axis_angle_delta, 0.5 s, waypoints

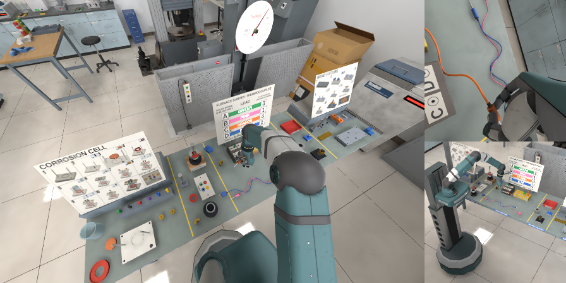R 267 506 117, -38 31 -87, 32 -84 -44, 2, tips 17 34 107, 18 57 108, 6 45 62. Base. Head 65 55. Camera -30 238 848, 24 52 -82, 91 -42 0

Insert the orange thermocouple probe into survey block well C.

position: 1.7 2.3 0.9; rotation: 0.82 -0.37 0.44 33.5; gripper: 0.0; thumb: 0.1 1.2 -0.6; index: 0.2 -1.1 -0.6; middle: 0.0 0.0 0.0
base: 0.0 0.0 0.0
